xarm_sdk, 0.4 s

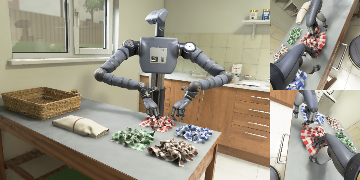R 411 -3 16, 0 12 -99, 85 52 7, 37, tips 15 21 124, 24 73 125, 6 73 125, -10 40 66, -21 39 59. L 430 149 35, -3 6 -100, -44 89 7, 32, tips 15 -23 124, 24 -70 126, 6 -70 125, -10 -40 66, -21 -39 60. Base. Camera 1678 -6 463, -97 -10 -21, -11 99 4
right.set_servo_cartesian([411.1, -3.3, 16.0, 176.1, -5.9, 121.8])
right.set_gripper_position(326)
right.move_thumb(14.7, 20.8, 124.0)
right.move_index(24.0, 72.6, 125.5)
right.move_middle(6.4, 72.7, 125.3)
right.move_ring(-9.7, 39.8, 65.6)
right.move_little(-21.2, 38.8, 59.2)
left.set_servo_cartesian([430.1, 149.5, 35.3, 175.9, 0.0, -153.6])
left.set_gripper_position(286)
left.move_thumb(15.4, -22.7, 124.5)
left.move_index(23.6, -69.9, 125.6)
left.move_middle(6.1, -70.1, 125.2)
left.move_ring(-9.9, -39.9, 65.6)
left.move_little(-21.4, -39.1, 59.7)
base.move(0.0, 0.0, 0.0)

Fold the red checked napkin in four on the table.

right.set_servo_cartesian([411.4, -3.2, 12.5, 176.1, -5.9, 121.8])
right.set_gripper_position(218)
right.move_thumb(15.5, 28.2, 124.8)
right.move_index(24.0, 67.6, 125.5)
right.move_middle(6.4, 67.7, 125.3)
right.move_ring(-9.8, 39.9, 65.3)
right.move_little(-21.0, 38.8, 59.5)
left.set_servo_cartesian([430.8, 149.5, 35.3, 175.9, 0.0, -153.6])
left.set_gripper_position(287)
left.move_thumb(15.4, -22.8, 124.5)
left.move_index(23.6, -70.1, 125.6)
left.move_middle(6.2, -70.7, 124.8)
left.move_ring(-9.9, -39.9, 65.8)
left.move_little(-20.7, -39.1, 58.9)
